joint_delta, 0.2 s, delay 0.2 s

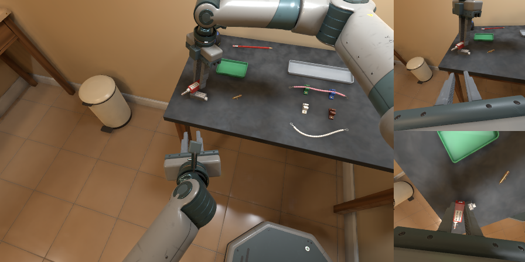R joints 45 76 -44 90 87 -84 135, 541 -595 55, 10 14 -99, -81 59 0, 24. L joints 80 -4 -102 102 -152 44 -115, 491 -351 99, 29 -77 -56, -94 -35 0, 25. Torso joints 650. Camera 367 -96 652, 18 -44 -88, -96 -28 -6

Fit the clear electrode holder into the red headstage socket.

R473529507473474552791476
